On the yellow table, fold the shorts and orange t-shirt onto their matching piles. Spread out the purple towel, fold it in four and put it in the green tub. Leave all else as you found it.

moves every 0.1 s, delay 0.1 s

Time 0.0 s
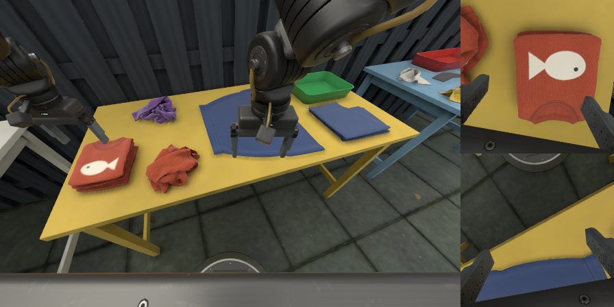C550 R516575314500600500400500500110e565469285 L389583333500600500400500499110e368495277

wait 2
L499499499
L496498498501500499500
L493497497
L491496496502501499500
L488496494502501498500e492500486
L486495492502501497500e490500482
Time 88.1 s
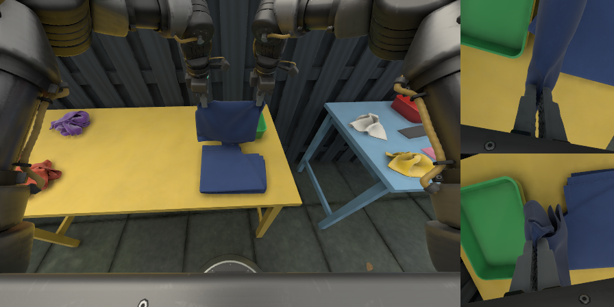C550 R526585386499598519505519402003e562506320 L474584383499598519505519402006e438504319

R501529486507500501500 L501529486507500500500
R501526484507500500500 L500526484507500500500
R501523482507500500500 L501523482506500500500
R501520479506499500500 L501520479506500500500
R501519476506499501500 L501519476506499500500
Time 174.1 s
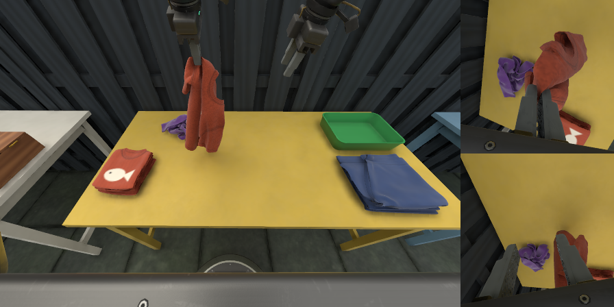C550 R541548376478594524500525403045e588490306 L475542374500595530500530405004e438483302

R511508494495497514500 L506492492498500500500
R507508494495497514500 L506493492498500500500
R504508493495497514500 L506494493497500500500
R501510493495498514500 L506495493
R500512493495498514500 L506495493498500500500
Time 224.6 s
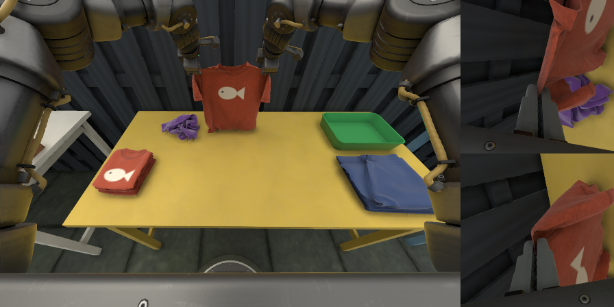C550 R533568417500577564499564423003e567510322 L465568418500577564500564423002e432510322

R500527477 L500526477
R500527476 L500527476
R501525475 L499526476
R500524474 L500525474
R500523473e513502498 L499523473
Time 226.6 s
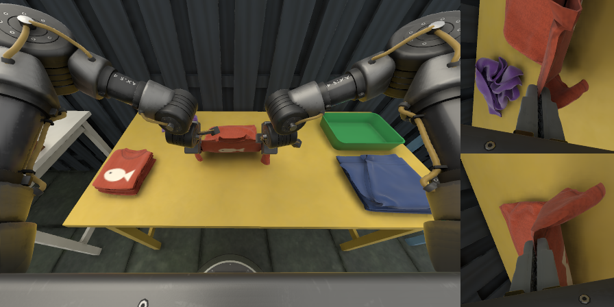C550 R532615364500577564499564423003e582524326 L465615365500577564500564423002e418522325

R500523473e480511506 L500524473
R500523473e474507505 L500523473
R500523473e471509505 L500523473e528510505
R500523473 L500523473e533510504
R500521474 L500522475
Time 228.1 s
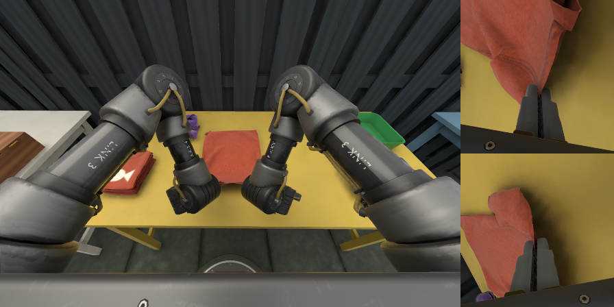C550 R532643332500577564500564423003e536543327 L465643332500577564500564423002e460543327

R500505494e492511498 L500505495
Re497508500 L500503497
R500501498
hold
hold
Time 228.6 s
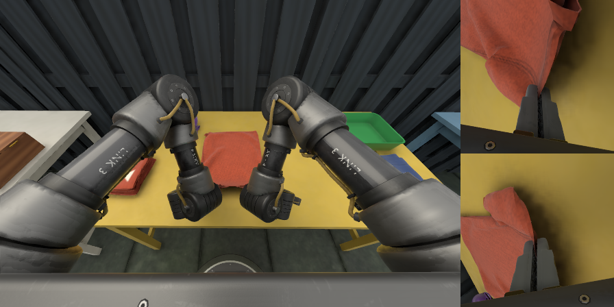C550 R532645329500577564500564423003e532547326 L466645330500577564500564423002e465547326

hold
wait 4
R500500500500500501527 L500499500500500500528
hold
R500500500500500500500 L500500500
R500500500
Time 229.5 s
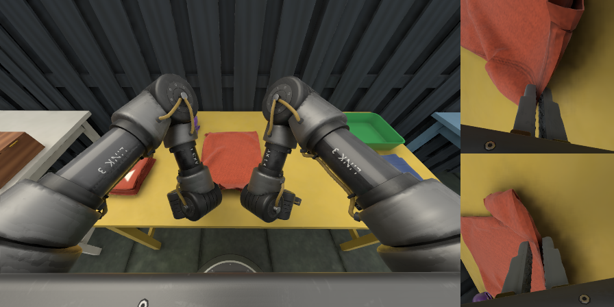C550 R532645330499577564499564423021e533547326 L465645330500577564500564423013e464546326

hold
hold
hold
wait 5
R501497498498500500500 L499497498498500500500
R501493496495500500500 L499494496495500500500
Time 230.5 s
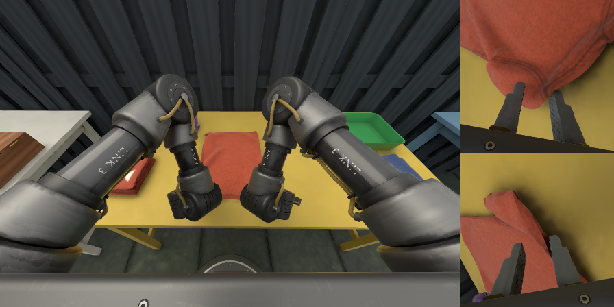C550 R532645329500577564500564423030e532547326 L466645330500577564500564423030e464547326

R503489495491500500500 L498489494491500500500
R504485493488500500500 L497485492488500500500
R506481493486500500500 L495481493486500500500
R507479494485500500500 L493479493485500499500
R510478496485498499500 L489477496485499499500
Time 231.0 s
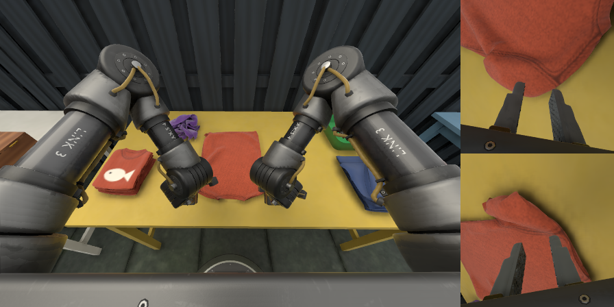C550 R534638327501587550500550413030e552536330 L464638327499587550500550413030e446536329

R514477499485496499500 L486477499485497498500
R520476501485493498500 L481476502485494497500
R524476503486490497500 L477476503486490496500
R526477504487486497500 L474476504487487495500e442476478
R527478505488485497500 L473478504488485496500e450480478
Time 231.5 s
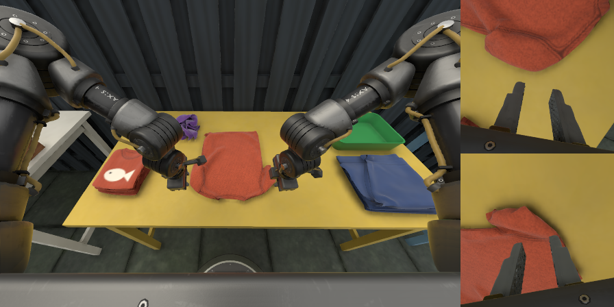C550 R543627327500596528511528405030e585523325 L455627327500596528511528405030e414522325

R526479505490485497500 L474480505490485496500e458485479
R524481505491485497500 L476482506491485497500
R521483506492485498500 L478483507492486498500
R521484507493485498500 L479484507492485498500
R520485508494485498500e517489485 L480485507493484499500
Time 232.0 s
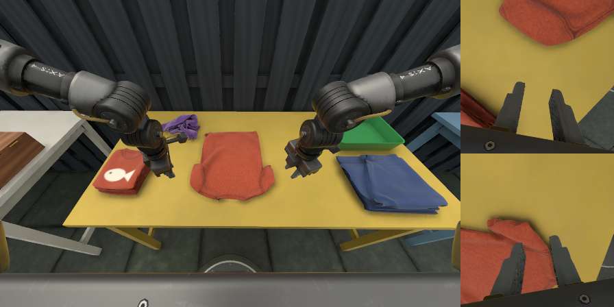C550 R555618330499599512536511407030e606517315 L443618330500599512536511407030e394515315

R520486508494484498500 L480485508494484499500
R519487508495484499500 L481486508495484500500
R518488508495484499500 L482488508496484500500
R516490508496485499500e510500493 L485490508496485500500
R514492508497486499500e510505496 L487492508497487500500e488507496
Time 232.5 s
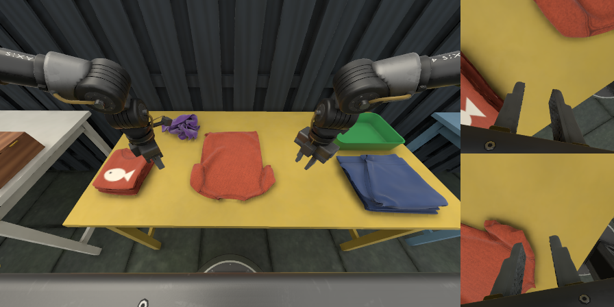C550 R564611334500600502560502420030e613513308 L434611334500600503560502420030e386512309

R510494506499489500500e508505497 L490494507498489500500
R506496504499493500500e504502498 L493497504499492500500
R503498502500496500500 L496498502
hold
hold
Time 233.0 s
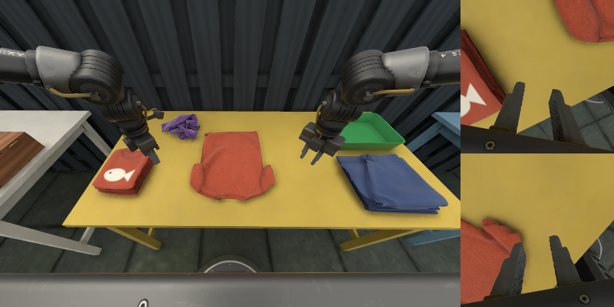C550 R568608336499600500571500429030e616514307 L430609336500600500571500429030e382514307

hold
B501500501
B509500506
B524500516
B539501526
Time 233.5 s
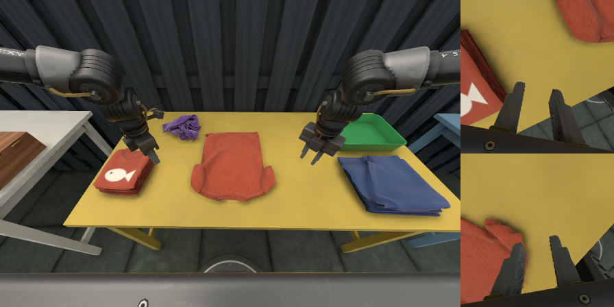C549 R568608336499600501571501429030e617515306 L430608337500600501570500429030e382514308

L498504506 B548501533
R498503506 B550502534
B545501531
B532501521
B516500510
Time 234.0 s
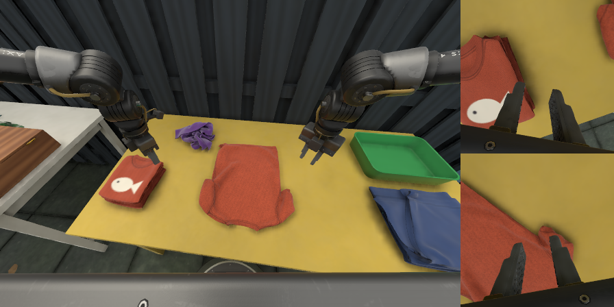C550 R568609335500600500571500429030e617514302 L430609335500600499570499429030e383514304

R502497494
L502497496
hold
hold
hold
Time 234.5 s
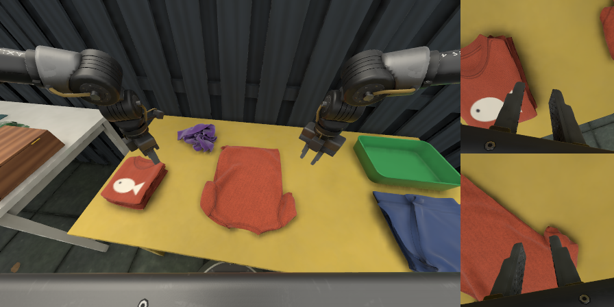C549 R568608336499600501571501429030e616514307 L430608336500600500570500429030e382514308

hold
hold
R496499502501499500503 L505500497500499500508
R489500506502497500500 L509503497500497500500
R481501512503495500500 L516506496500495500500
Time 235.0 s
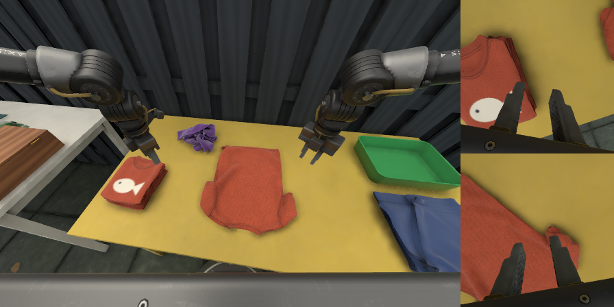C549 R567608337499600501571501430030e616514307 L431609336500600500571500430030e382514308

R475502516504494499500 L520508495500494500500
R469503519506493499500 L525509493500493500500
R465504521506492499500 L528511491500492500500
R463506522506491499500 L529511490500491500500
R461508523507491498500e459501519 L530512490500490500500
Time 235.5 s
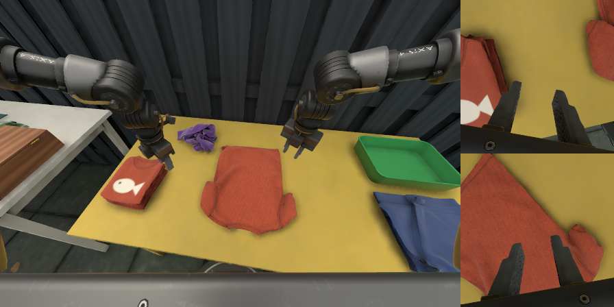C550 R553610345500600509579505439033e605515314 L442613332500600500579500438038e390516313

R460509523507491498500 L529512491500490499500
R461509523506491497500 L527513491500491499500
R461510522505491497500 L524513491500491500500e524506512
R462512521506491497500 L523513491500491500500
R463512521505491498500 L520513492500491500500
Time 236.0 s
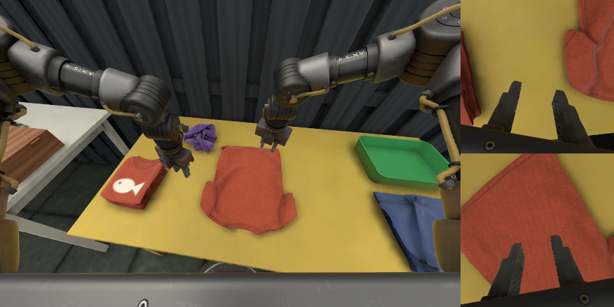C550 R534614356503598518588506453033e584517323 L456619328500600500588500452038e402520320

R463512520505491498500 L519513492500491500500
R463513520505491497500 L517513493500490500500
R463515519504491497500 L516513493500490499500
R464517519504491497500e458514504 L514513493500491499500
R464519519504491497500e458515502 L513514492500492500500
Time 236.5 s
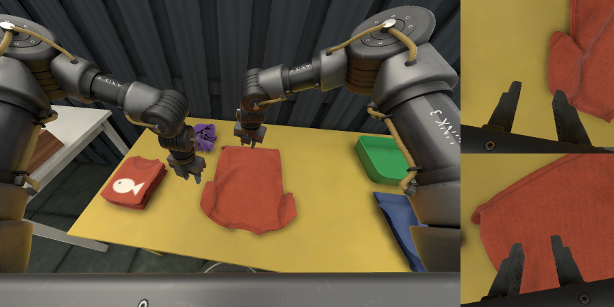C550 R516621366504597526594505467033e564523328 L464626324500600500594500467038e411524325

R465521519504492498500 L512514492500492500500
R466523518503493498500 L511514493501492500500
R467524517503493498500 L510514494500493500500
R467524516503493497500e465534498 L509513494500493500500
R470523514503494498500e472537498 L507512494500494500500
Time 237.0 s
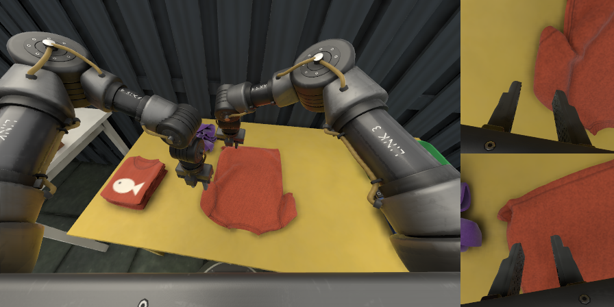C550 R499632375504595531598502480033e544533328 L470633321500600500598500480038e418530328

R475521512502496498500e475534496 L505511495500495500500
R483516509502497499500e481525496 L503508496500497500500
R487511506e487518497 L502506498500498500500
R493505503501499500500 L501502499
hold
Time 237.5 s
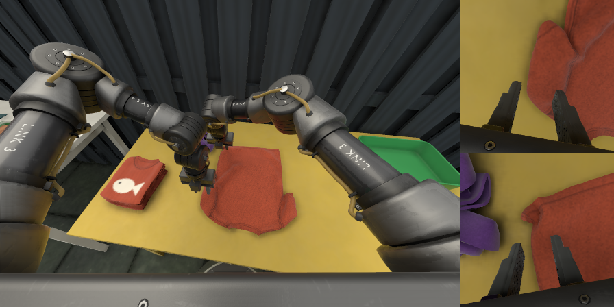C550 R489640380505594534599500486033e532548326 L472637319500600500599500486038e421535329

hold
R501500500
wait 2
R500500500
R501500500
hold
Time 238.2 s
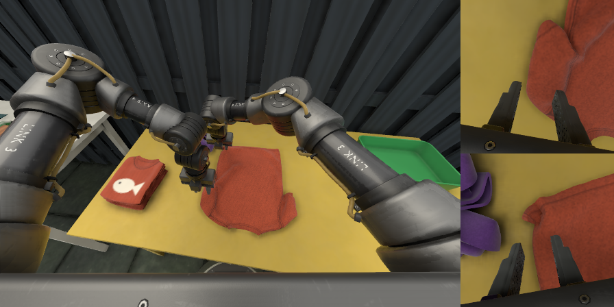C550 R489641380505594534599500486033e531549326 L472637319500600500599500486038e421535329

hold
R500500500
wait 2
R500503501 L501505499
R500507502 L501511498
R501510502 L501516498
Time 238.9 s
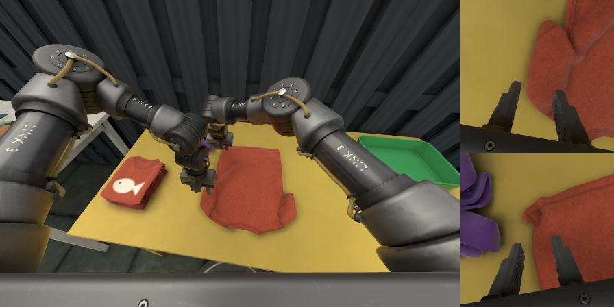C550 R489641380505594534599500486033e531549326 L472638319500600500599500486038e422535329

R501511502 L500517498
R500510502e500514500 L500518498
R500510502 L500517498
L501511499
hold
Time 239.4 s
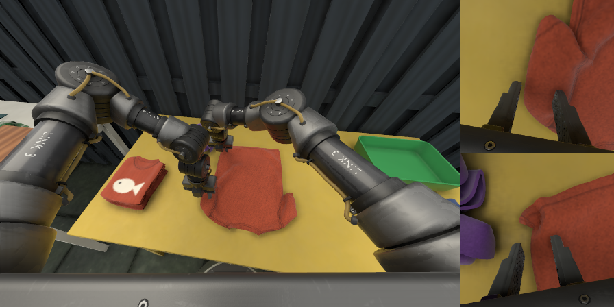C550 R489647381505594534599500486033e531555326 L472646318500600500599500486038e423543330

R500500499
hold
R500500500
R500501500 L500501500
R500504500 L499503500
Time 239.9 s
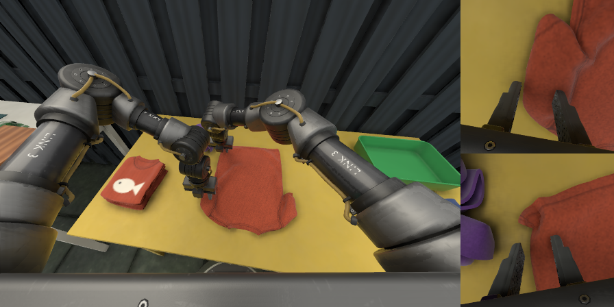C550 R489647381505594534599500486033e531555326 L472647318500600500599500486038e423544331

R500505500e500508500 L499505500
R500506500e500510500 L499506500
R500506500e502508499 L500507500
R500507499e501506499 L500507500
R500506500e499506499 L500506500
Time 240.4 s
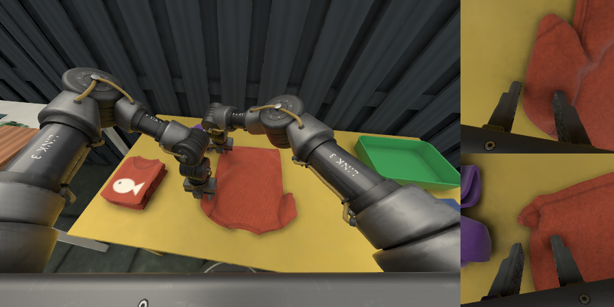C550 R489650381505594534599500486033e531558326 L472650318500600500599500486038e423546331

R500506500 L500506500
R500506500 L500506500
R500506500 L500506500
R500506500 L500506500
R500500500 L500499500
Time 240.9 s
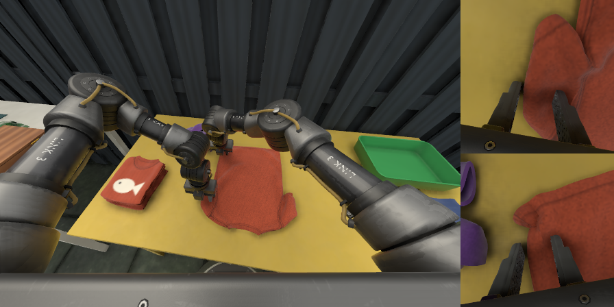C550 R489652381505594534599500486033e530561325 L472653318500600500599500486038e423549331

L500498500
hold
hold
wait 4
R500501500 L500501500
L500502500
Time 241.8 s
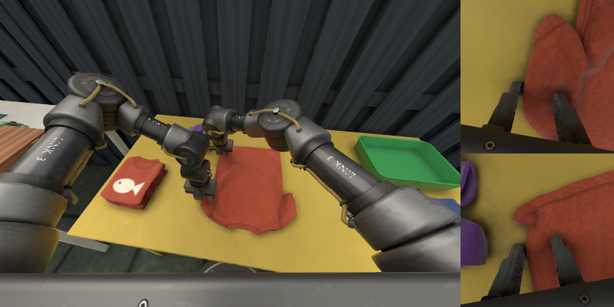C550 R489652381505594534599500486033e530561325 L472652318500600500599500486038e423549331

hold
L500502500
R500502501
hold
hold
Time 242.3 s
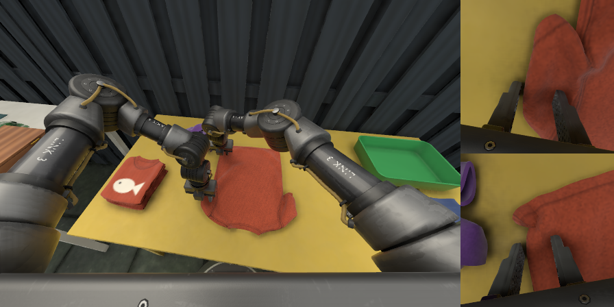C549 R489652382505594534599500486033e530561325 L472653318500600500599500486038e423549331

R500502500500500500467 L500502500500500500462
hold
hold
hold
hold
hold
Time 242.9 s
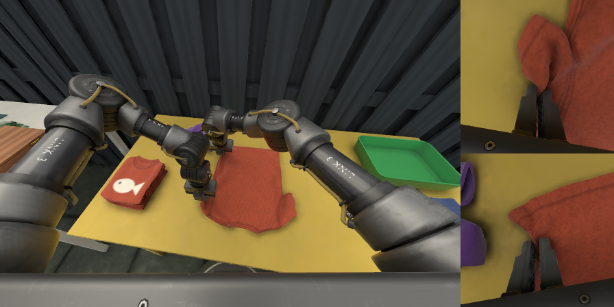C549 R489652382505594534599500486003e530561325 L472653318500600501599500486003e423549331

hold
hold
hold
L499501501
hold
L499502501
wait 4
R500500500 L500499500
R501498500500499501500 L501495500
R502495500500499502500 L503490500
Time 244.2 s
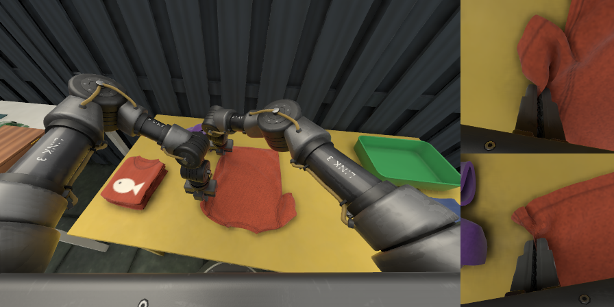C550 R489652381505594534599500486002e530561325 L472652318500600500599500486003e423549331

R503492500500499502500 L506486500
R505490500500499503500 L508483499
R505489499500498504500 L510482498499499500500
R507489499500498504500 L511482498
R508490499500498505500 L513483498500500501500
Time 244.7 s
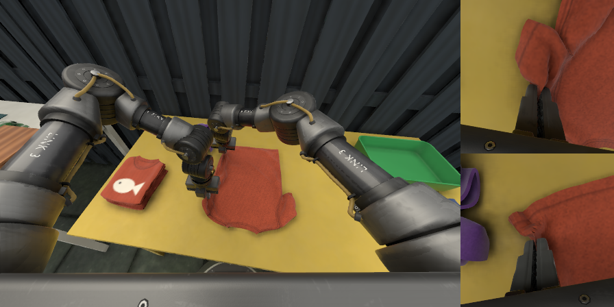C550 R491648381499594535599505489002e537557328 L476645318500600500599500487003e425544331

R509491499500498506500 L516484498500500502500
R511491499500498506500 L518486497500500502500
R512492498500498507500 L520486498500500503500
R512493498500498507500 L521488497501500503500
R513495498500497508500 L522490497501500504500
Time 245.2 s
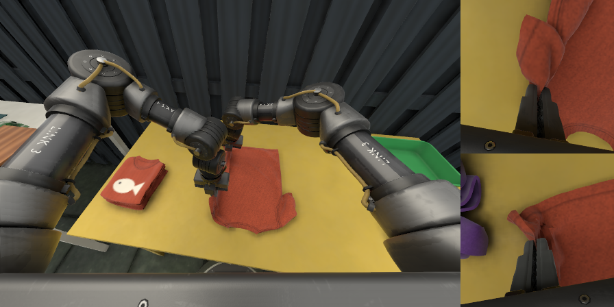C550 R496644381489593535599514492002e551553331 L484638317497600500599503487003e434538330

R513496498500497508500 L522493497501500504500
R513499498500497509500 L522498497500500504500
R513501498500497509500 L522502497500500504500e533500495
R513503498499497509500 L522505496501500504500e532502495
R513503498499497509500 L522507496501500503500e533504493
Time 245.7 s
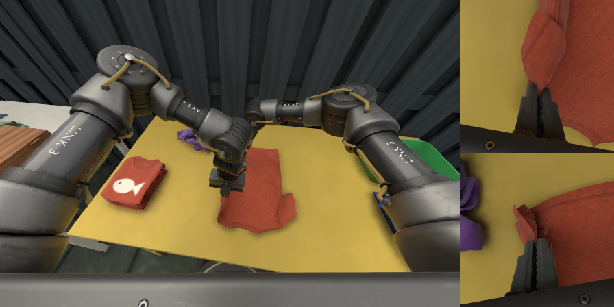C550 R502643380475591534596528496002e569554332 L495636315490600501599510487003e449536329

R512504498499497510500 L521509496501500504500
R511505498499497510500 L520510498501500504500
R509507498499497510500 L518512498501500504500
R509508499499497509500 L516514498501500504500
R507508499499498508500 L513514498501500504500
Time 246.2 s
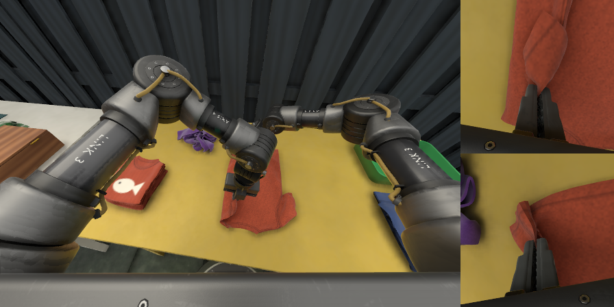C550 R507645379459586531590543500002e584559329 L504641314484599502598516487003e464539325

R506508499499498507500 L510514498500500503500
R504506499500499506500 L507511499500500502500
R502505500500499504500 L504508499500500502500
R501502500 L502504499
R500501500
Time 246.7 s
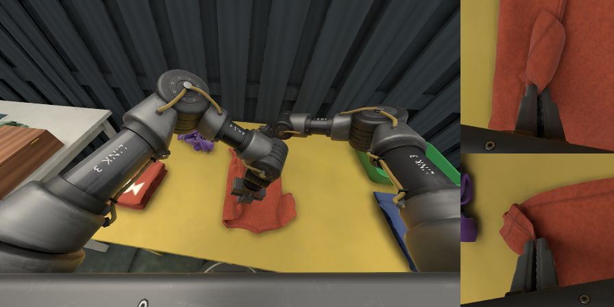C550 R510648379451582529586551502002e591564327 L508646313479598502597521487003e473544322

L500500500
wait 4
R499500499
hold
hold
hold
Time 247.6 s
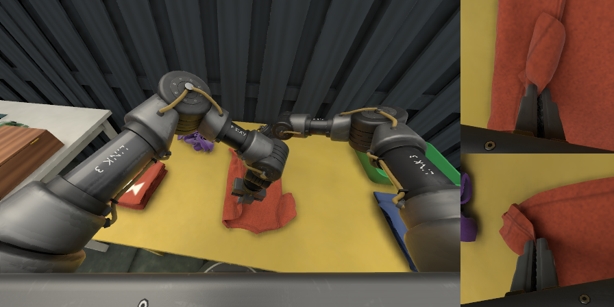C550 R510648378451582529586551502002e591565327 L508646313479598502597521487003e474544322

hold
R500499500500500500524 L500500500500500500523
hold
hold
hold
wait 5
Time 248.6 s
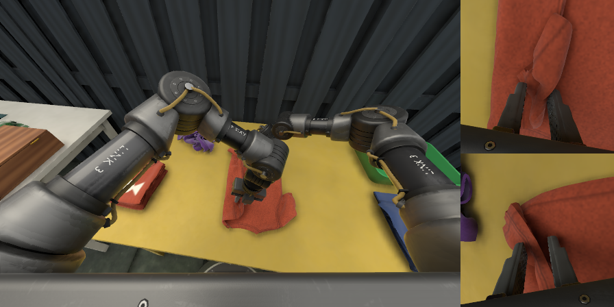C550 R510648378451582529586551502026e591564327 L509647313479598502597521487026e474544322

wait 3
R502495499500500499500 L501494499500500499500
R504490498500501497500 L503488499500500498500
R508482496500502494500 L504481499500500497500
R511477494499502492500 L503476498500500496500
R515474491498502491500e501469502 L500473500500500494500
R518474488498503490500e502467501 L497473501499500494500
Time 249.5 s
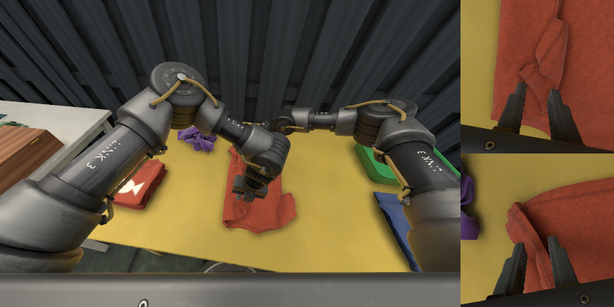C550 R513642377457585529589545500026e592558327 L510640313483599502598517487026e471540323

R521475483497503490500e502467499 L489475504499500493500
R522477480495502490500e503469498 L483476507499500493500
R524480475493502490500e504473497 L475479510499500493500
R525480473493502490500 L471480513499500494500
R526482471493502491500 L469482514499500495500
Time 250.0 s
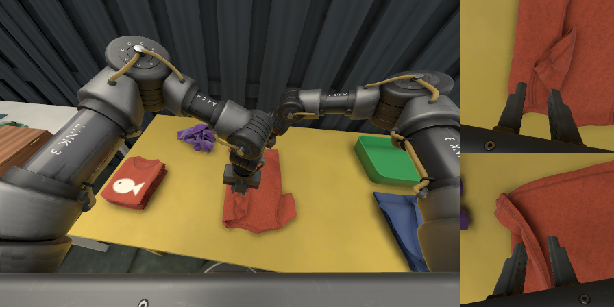C550 R523631369472593525595530494026e594544327 L504628315494600501599506486026e455531327

R526484471492502492500 L470484514499500497500
R526486471492501493500 L472486515499500498500
R526487472493501493500 L475487516500500499500
R526489471494501493500 L477488518502500500500
R526489471494501493500 L479489520503500500500
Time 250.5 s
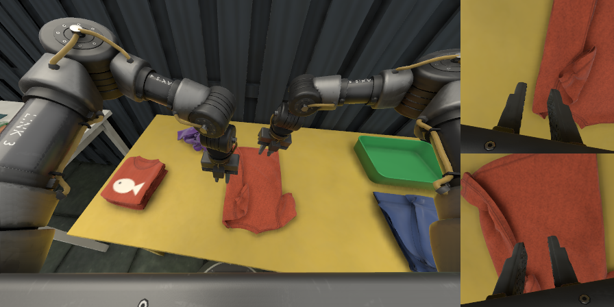C550 R535623355485598515598517489026e599534323 L490620323500600500599500486026e434526328

R527490471494500494500 L480490522504500500500
R527491471494500494500 L481491523505500499500e480489495
R526492471494500495500e514487490 L482491525506500499500e482489494
R526493471494500495500 L483492527507500499500e483491495
R524494474495500496500 L484494525507500499500e484497497
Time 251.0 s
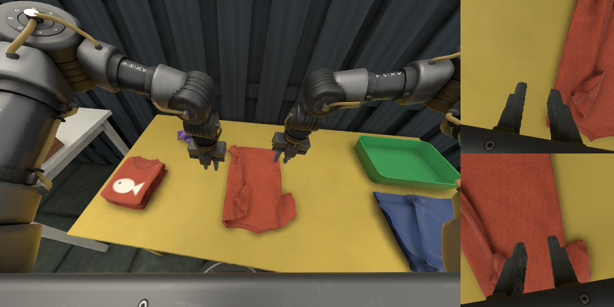C550 R548618341495600507599506487026e606528319 L480615334501600508599500486026e424521326

R521497477496500497500 L487496522506500499500
R516498483497500498500 L490497518505500500500
R512499487497500499500 L493498513504500500500
R506499493 L497499507
hold
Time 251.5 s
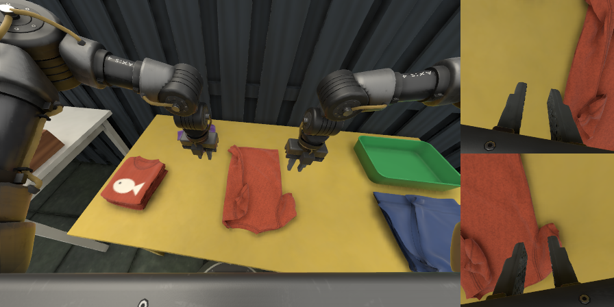C550 R558617331499600501599501487026e612526314 L474614344502599517599500486026e418520325

hold
hold
R500500500
B500500499
B500500490
